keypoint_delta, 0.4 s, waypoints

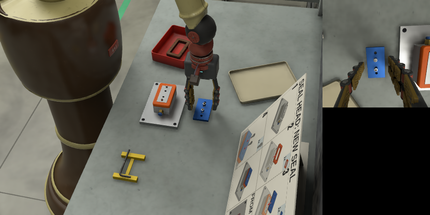R 44 1058 1035, 0 100 0, -97 0 26, 60. Camera 1945, -6 72 69, 100 8 0

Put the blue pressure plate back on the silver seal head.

R501515500501500500501501500
